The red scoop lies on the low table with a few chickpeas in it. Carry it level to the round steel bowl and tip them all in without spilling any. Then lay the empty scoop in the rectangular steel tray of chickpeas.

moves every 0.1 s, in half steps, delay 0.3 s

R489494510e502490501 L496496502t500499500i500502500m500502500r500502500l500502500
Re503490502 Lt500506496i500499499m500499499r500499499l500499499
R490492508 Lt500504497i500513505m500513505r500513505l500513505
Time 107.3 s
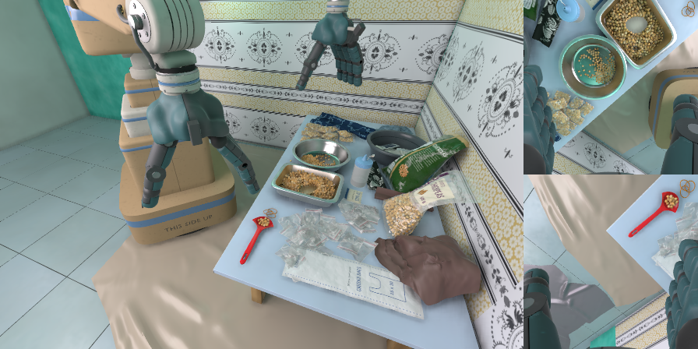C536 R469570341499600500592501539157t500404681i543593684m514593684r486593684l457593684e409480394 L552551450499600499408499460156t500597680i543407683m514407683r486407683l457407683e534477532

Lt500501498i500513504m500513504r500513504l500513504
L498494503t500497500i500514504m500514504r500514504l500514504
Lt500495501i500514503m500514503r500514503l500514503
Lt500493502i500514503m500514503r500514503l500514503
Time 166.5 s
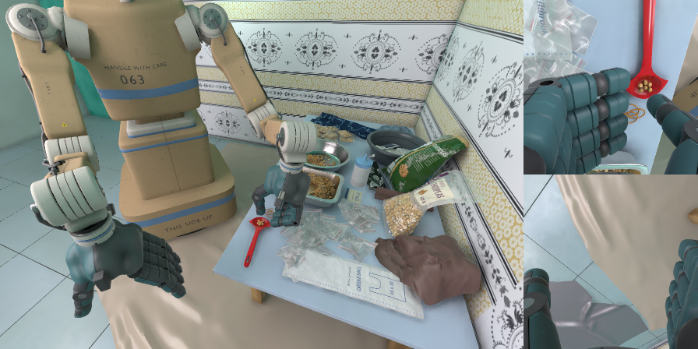C536 R427624318500600499592501539157t500404681i543593684m514593684r486593684l457593684e377578382 L511629375488599504405488530025t500561681i543510666m514510666r486510666l457510666e501585451

L497502501500498500500
L497510501
L496522502500496500500
L496528502498494499500
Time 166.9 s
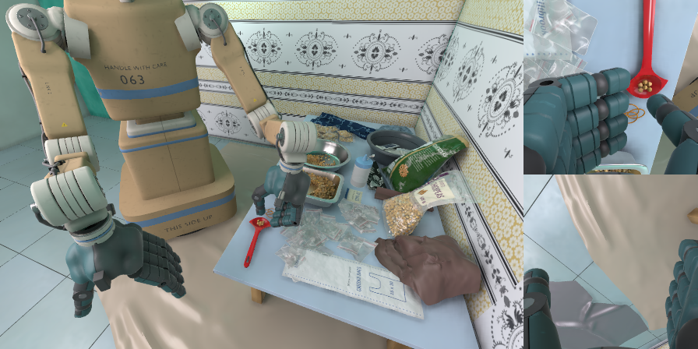C536 R427624318500600499592500539157t500404681i543593684m514593684r486593684l457593684e377578382 L511629375488599504405488530025t500561681i543510666m514510666r486510666l457510666e501585451

L498524503
L499516502500498500500
L499506502500498500500
hold
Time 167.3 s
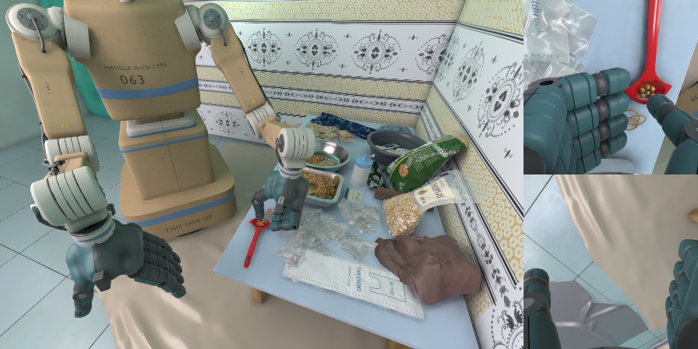C536 R427624318500600499592500539157t500404681i543593684m514593684r486593684l457593684e377578382 L511635375488599503404488527025t500561681i543510666m514510666r486510666l457510666e499587452

hold
hold
hold
hold
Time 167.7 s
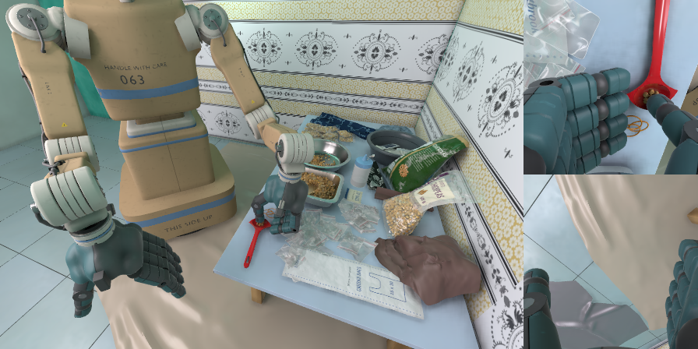C536 R427624318500600499592500539157t500404681i543593684m514593684r486593684l457593684e377578382 L511636376488599503404488526025t500561681i543510666m514510666r486510666l457510666e498587453

hold
hold
L498500499
L498502499
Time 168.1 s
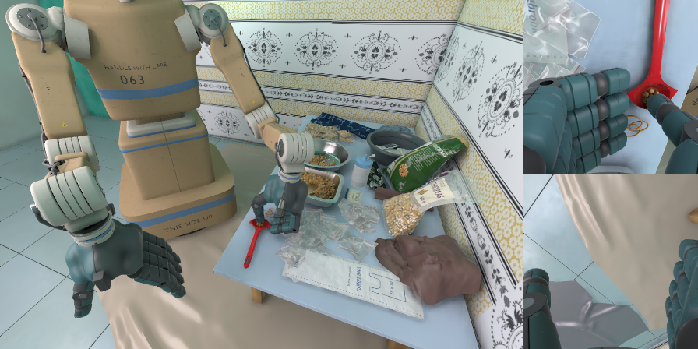C536 R427624318500600499592501539157t500404681i543593684m514593684r486593684l457593684e377578382 L511636376488599503404488526025t500561681i543510666m514510666r486510666l457510666e498587453

L498502499
L499500502
L499502502
hold
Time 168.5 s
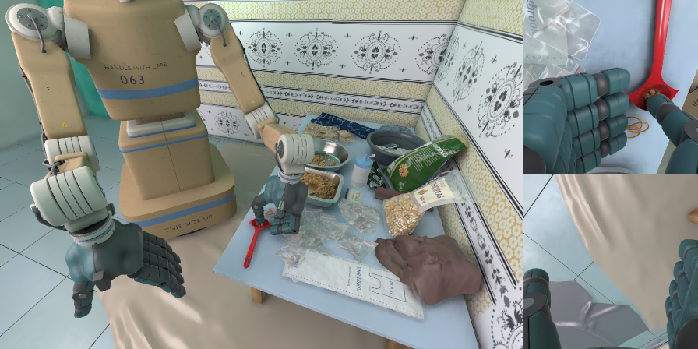C536 R427624318500600499592501539157t500404681i543593684m514593684r486593684l457593684e377578382 L511637375488599503404488526025t500561681i543510666m514510666r486510666l457510666e498587453

L499500502
L499500502t500501500
L499500502
L499496502
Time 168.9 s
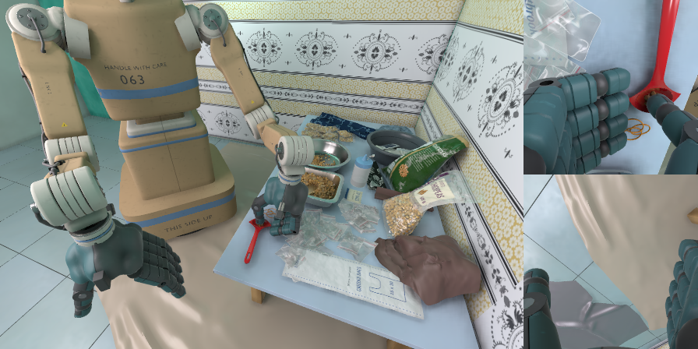C536 R427624318500600499592500539157t500404681i543593684m514593684r486593684l457593684e377578382 L511638375488599503404488526025t500561681i543510666m514510666r486510666l457510666e498587453

hold
hold
hold
hold
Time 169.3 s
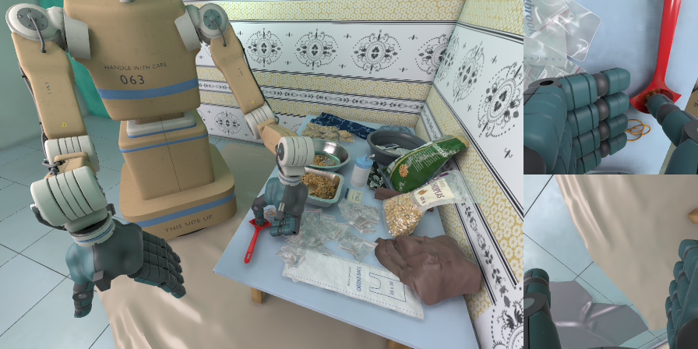C536 R427624318500600499592500539157t500404681i543593684m514593684r486593684l457593684e377578382 L511638375488599503404487526026t500562680i543510666m514510666r486510666l457510666e498587453

Lt500500499
hold
hold
hold
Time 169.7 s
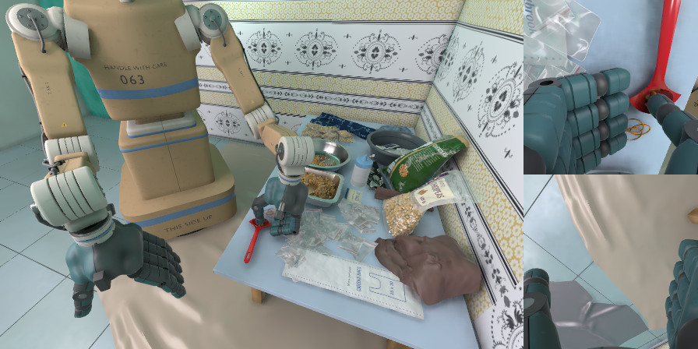C536 R427624318500600499592500539157t500404681i543593684m514593684r486593684l457593684e377578382 L511638375488599503404487526026t500562680i543510666m514510666r486510666l457510666e498587453

Lt500500501
hold
hold
hold
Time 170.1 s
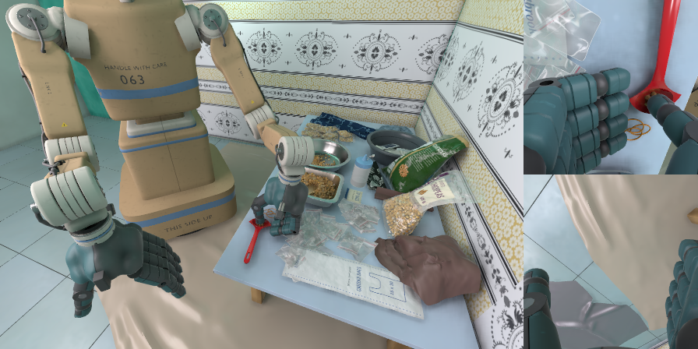C536 R427624318500600499592500539157t500404681i543593684m514593684r486593684l457593684e377578382 L511638375488599503404488526026t500562680i543510666m514510666r486510666l457510666e498587453

L497496501498500499500t500499500
L494496501
L492496502
L491498504
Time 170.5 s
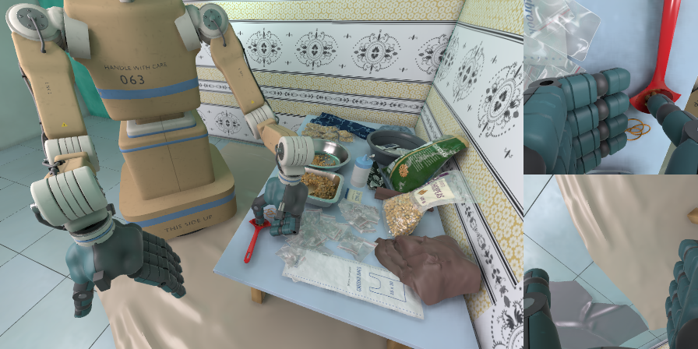C536 R427624318500600499592500539157t500404681i543593684m514593684r486593684l457593684e377578382 L511638375488599503404488526026t500562681i543510666m514510666r486510666l457510666e498587453

L491498504
L493496503
L496496502t500501500
hold
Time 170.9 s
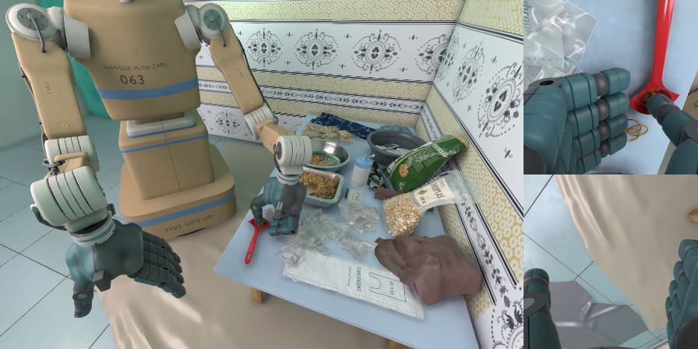C536 R427624318500600499592500539157t500404681i543593684m514593684r486593684l457593684e377578382 L509638376488599503404488526025t500561680i543510666m514510666r486510666l457510666e497588454

Lt500502500
hold
Lt500502500
hold
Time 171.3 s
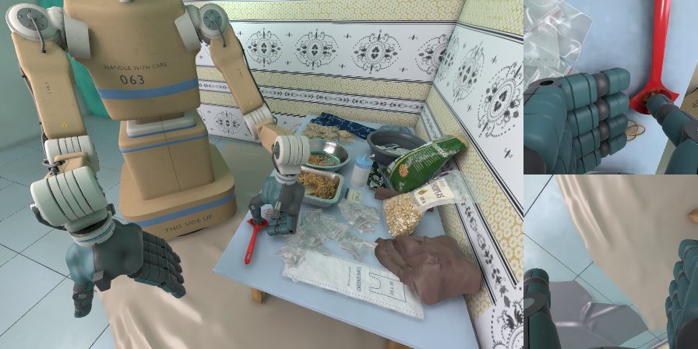C536 R427624318500600499592500539157t500404681i543593684m514593684r486593684l457593684e377578382 L509638376488599503404488526025t500561680i543510666m514510666r486510666l457510666e497588454

hold
hold
Lt500499500
hold
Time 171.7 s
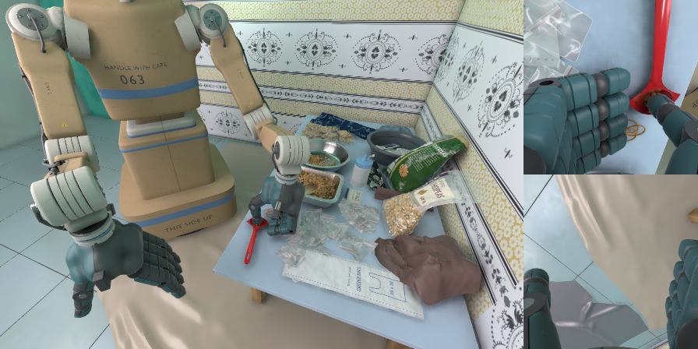C536 R427624318500600499592500539157t500404681i543593684m514593684r486593684l457593684e377578382 L509638376488599503404488526027t500562680i543510666m514510666r486510666l457510666e497588454

Lt500498500
hold
L499492502t500499500
L499486502
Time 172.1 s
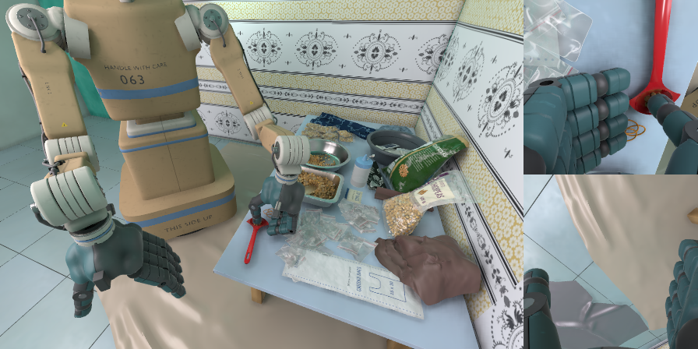C536 R427624318500600499592500539157t500404681i543593684m514593684r486593684l457593684e377578382 L509638376488599503404488526026t500562680i543510666m514510666r486510666l457510666e497588454

L500480500
L501474498
L501470498
L503472499
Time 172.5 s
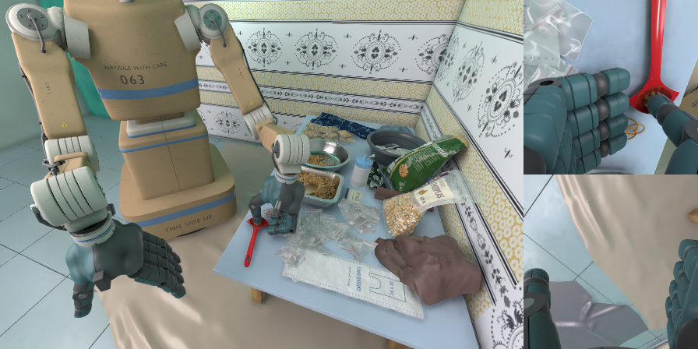C536 R427624318500600499592501539157t500404681i543593684m514593684r486593684l457593684e377578382 L509637376488599503404488526026t500562680i543510666m514510666r486510666l457510666e497588454

L503476499
L503480499
L503486499
L502490501
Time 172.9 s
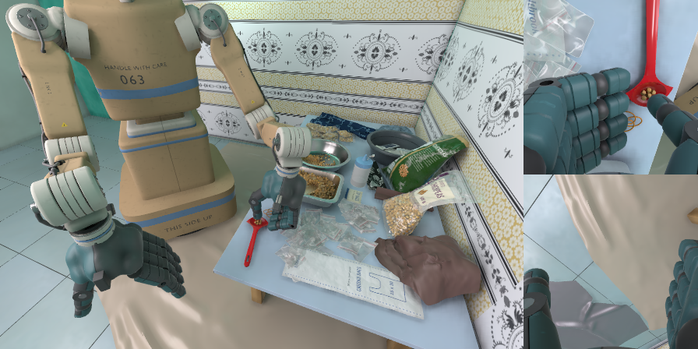C536 R427624318500600499592500539157t500404681i543593684m514593684r486593684l457593684e377578382 L510632376488599503404488526026t500562680i543510666m514510666r486510666l457510666e499586453

hold
hold
hold
hold
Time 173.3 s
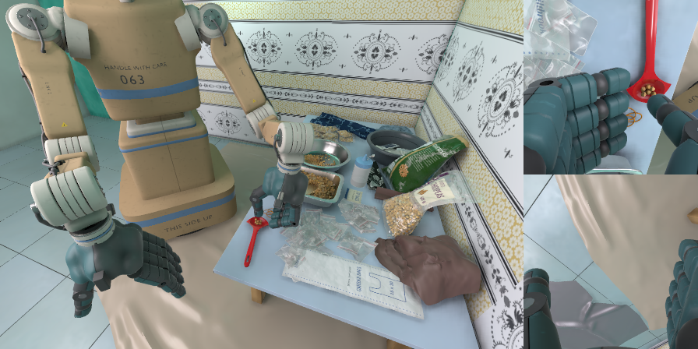C536 R427624318500600499592500539157t500404681i543593684m514593684r486593684l457593684e377578382 L510630375488599503404488526026t500562680i543510666m514510666r486510666l457510666e500586452

hold
hold
hold
hold
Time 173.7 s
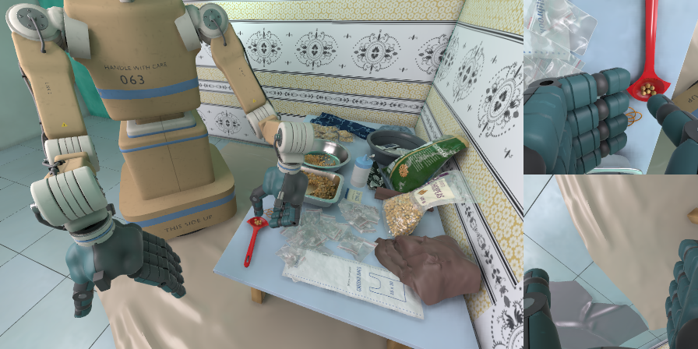C536 R427624318500600499592500539157t500404681i543593684m514593684r486593684l457593684e377578382 L510630376488599503404488526026t500562680i543510666m514510666r486510666l457510666e500586452

hold
hold
hold
hold
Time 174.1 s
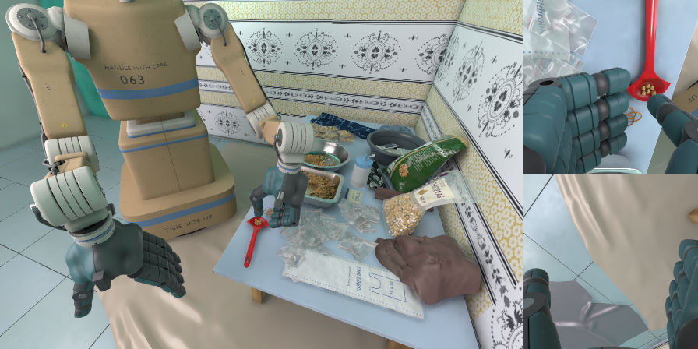C536 R427624318500600499592500539157t500404681i543593684m514593684r486593684l457593684e377578382 L510630376488599503404488526026t500562680i543510666m514510666r486510666l457510666e500586452

hold
hold
hold
hold
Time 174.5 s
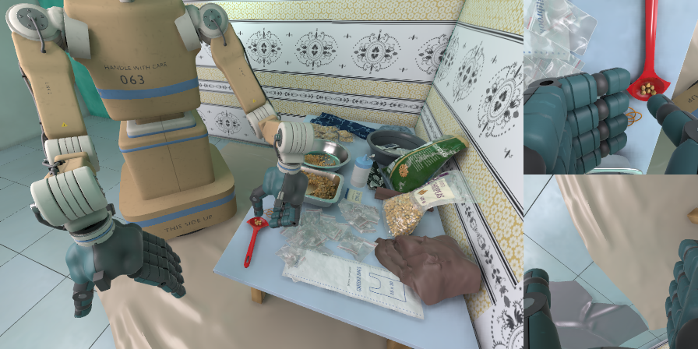C536 R427624318500600499592500539157t500404681i543593684m514593684r486593684l457593684e377578382 L510630376488599503404488526026t500562680i543510666m514510666r486510666l457510666e500586452

hold
hold
hold
hold
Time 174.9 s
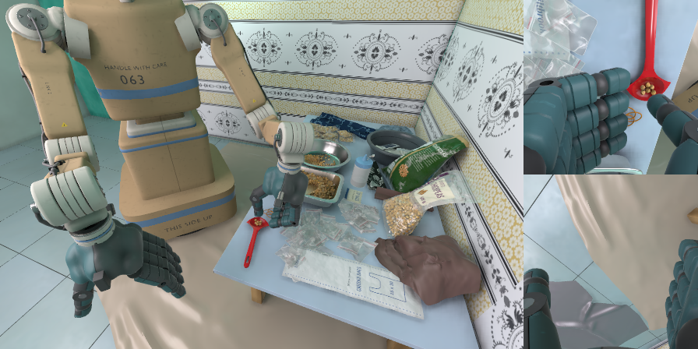C536 R427624318500600499592500539157t500404681i543593684m514593684r486593684l457593684e377578382 L510630376488599503404488526026t500562680i543510666m514510666r486510666l457510666e500586452

hold
hold
hold
hold
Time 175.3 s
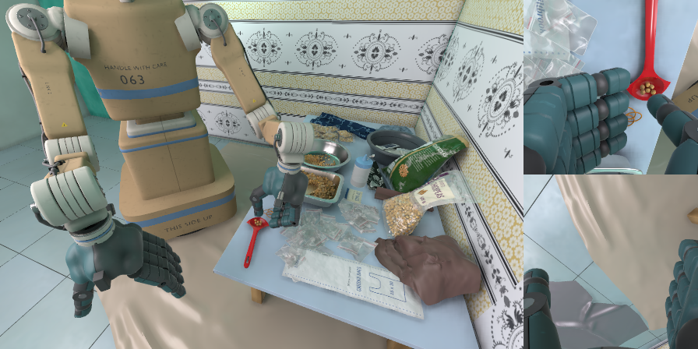C536 R427624318500600499592500539157t500404681i543593684m514593684r486593684l457593684e377578382 L510630376488599503404488526026t500562680i543510666m514510666r486510666l457510666e500586452

hold
hold
hold
hold
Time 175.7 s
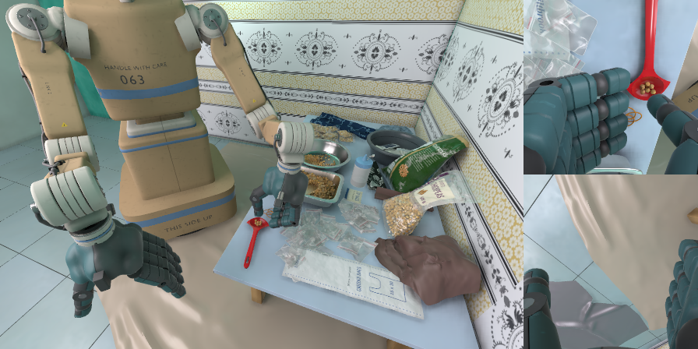C536 R427624318500600499592500539157t500404681i543593684m514593684r486593684l457593684e377578382 L510630376488599503404488526026t500562680i543510666m514510666r486510666l457510666e500586452

hold
hold
hold
hold
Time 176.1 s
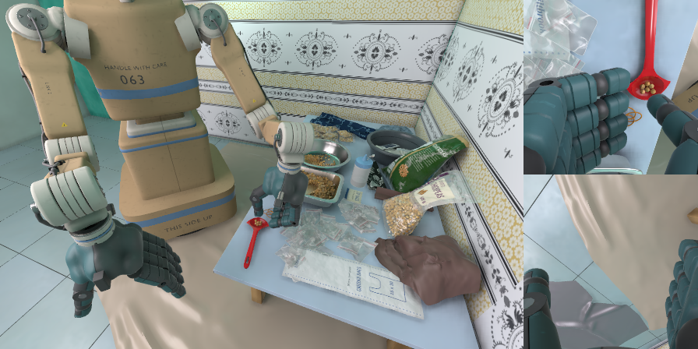C536 R427624318500600499592500539157t500404681i543593684m514593684r486593684l457593684e377578382 L510630376488599503404488526026t500562680i543510666m514510666r486510666l457510666e500586452

hold
hold
hold
hold
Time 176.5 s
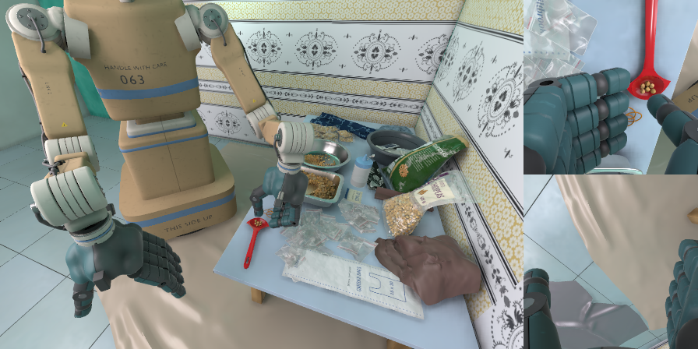C536 R427624318500600499592500539157t500404681i543593684m514593684r486593684l457593684e377578382 L510630376488599503404488526026t500562680i543510666m514510666r486510666l457510666e500586452

hold
hold
R505498503
R512500508499500497500
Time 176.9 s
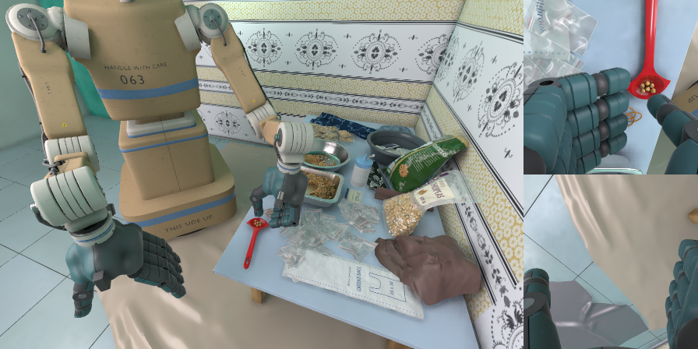C536 R427624318500600499592500539157t500404681i543593684m514593684r486593684l457593684e377578382 L510630376488599503404488526026t500562680i543510666m514510666r486510666l457510666e500586452

R527504513500500496500
R540506519502500494500
R554510523501500491500
R564512526503500488500
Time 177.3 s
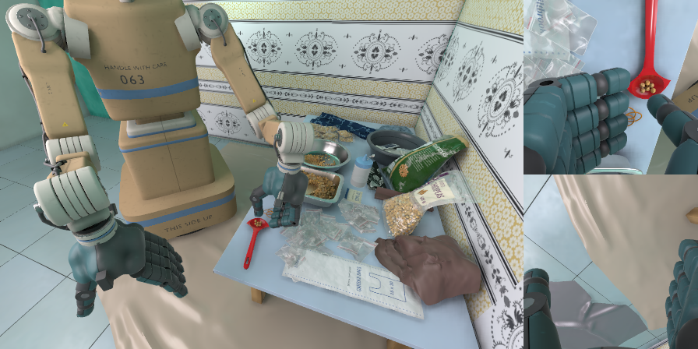C536 R429625318501600499592500539157t500404681i543593684m514593684r486593684l457593684e379578383 L510630376488599503404488526026t500562680i543510666m514510666r486510666l457510666e500586452

R572514529501500487500
R573516530502500485500
R571518531504500483500
R571518531502500482500
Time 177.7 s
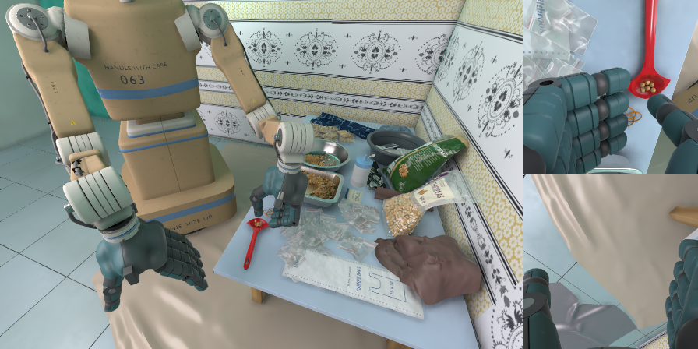C536 R442628323508600501592493539157t500404681i543593684m514593684r486593684l457593684e385577386 L510630376488599503404488526026t500562680i543510666m514510666r486510666l457510666e500586452

R569518530503500481500
R565518528503500481500
R554516523503502481500
R542514520503502481500
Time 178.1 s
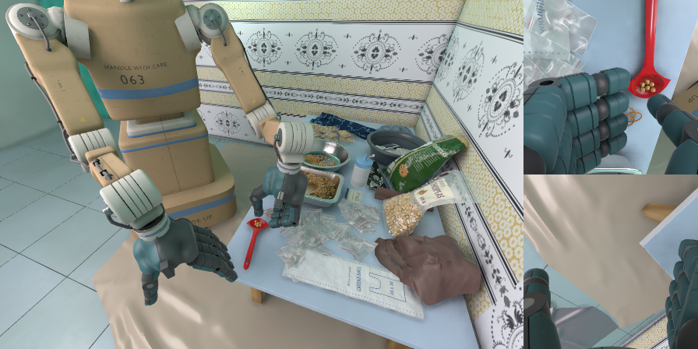C536 R459633330519598503590481539157t500404681i543593684m514593684r486593684l457593684e391577390 L510630376488599503404488526026t500562680i543510666m514510666r486510666l457510666e500586452

R526510512502500485500
R515506507499500490500
R505500503499500494500
R500498504
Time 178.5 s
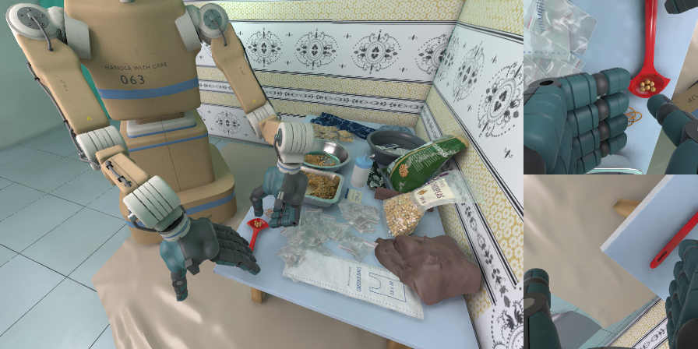C536 R470637334532595505587469537157t500404681i543593684m514593684r486593684l457593684e392577392 L510630376488599503404488526026t500562680i543510666m514510666r486510666l457510666e500586452

hold
hold
hold
hold
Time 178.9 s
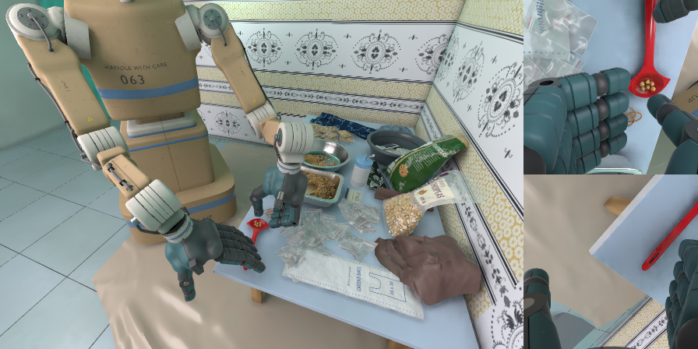C536 R472638335535594505586466537157t500404681i543593684m514593684r486593684l457593684e392578392 L510630376488599503404488526026t500562680i543510666m514510666r486510666l457510666e500586452

R496492502
hold
hold
hold
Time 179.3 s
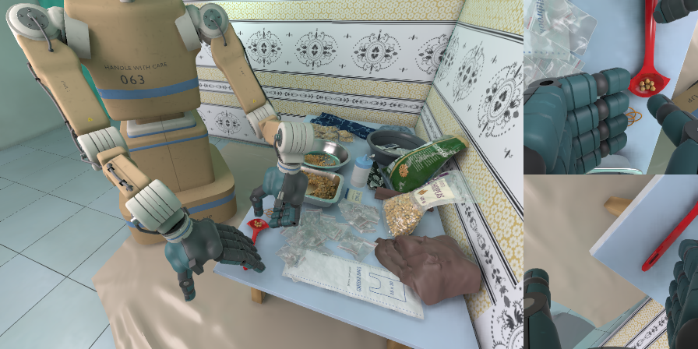C536 R471638335535594505586466537157t500404681i543593684m514593684r486593684l457593684e391578393 L510630376488599503404488526026t500562680i543510666m514510666r486510666l457510666e500586452

hold
hold
hold
hold
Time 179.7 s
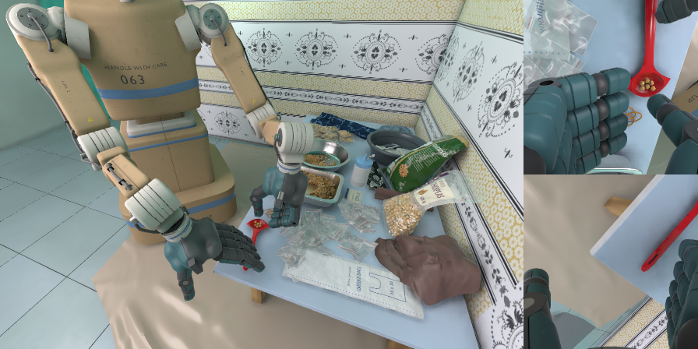C536 R471637335535594505586466537157t500404681i543593684m514593684r486593684l457593684e391578393 L510630376488599503404488526026t500562680i543510666m514510666r486510666l457510666e500586452

hold
R498496503
R501500506
R502504508501498498500
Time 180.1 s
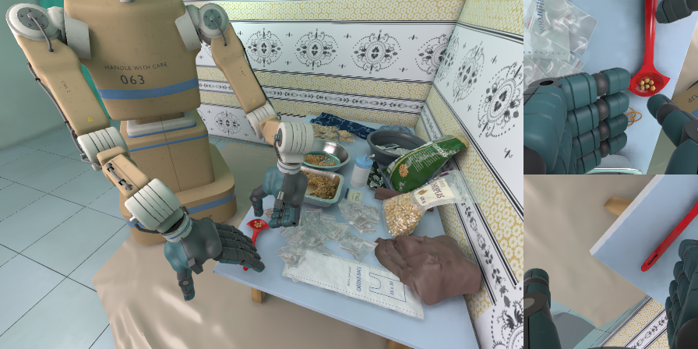C536 R471637335535594505586466537157t500404681i543593684m514593684r486593684l457593684e391578393 L510630376488599503404488526026t500562680i543510666m514510666r486510666l457510666e500586452

R502504508
R500506504
R499508502
R497508501
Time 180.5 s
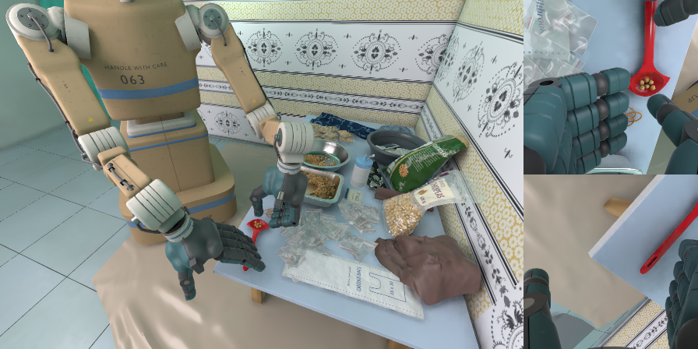C536 R472638336535593506586465538157t500404681i543593684m514593684r486593684l457593684e391578393 L510630376488599503404488526026t500562680i543510666m514510666r486510666l457510666e500586452

R497506501
R499504502
R499504502
R499504502
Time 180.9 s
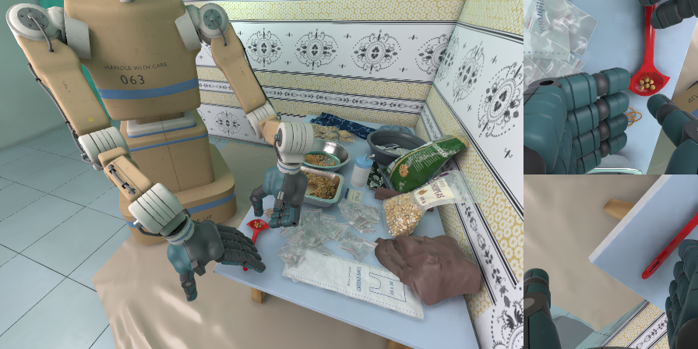C536 R472641336535593506586465538157t500404681i543593684m514593684r486593684l457593684e391579393 L510630376488599503404488526026t500562680i543510666m514510666r486510666l457510666e500586452

R497506501
R497506501
R497504501
R498502503
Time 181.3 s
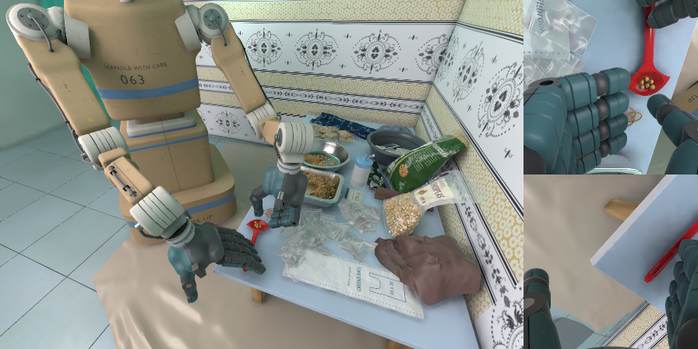C536 R472643336535593506586465538157t500404681i543593684m514593684r486593684l457593684e391578393 L510630376488599503404488526026t500562680i543510666m514510666r486510666l457510666e500586452

R499496502
R499494502
hold
hold
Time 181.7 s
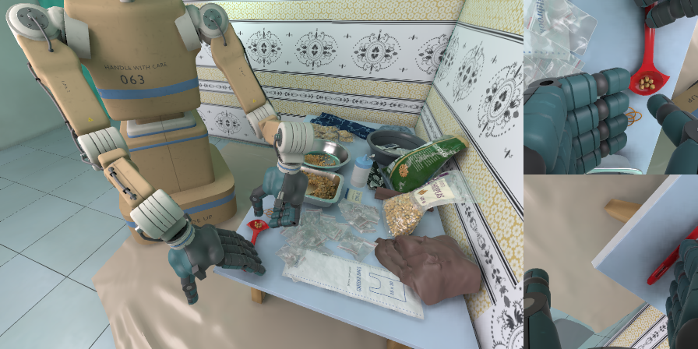C536 R472644336536593506586465538157t500404681i543594683m514594683r486594683l457594683e391578393 L510630376488599503404488526026t500562680i543510666m514510666r486510666l457510666e500586452

hold
hold
hold
hold
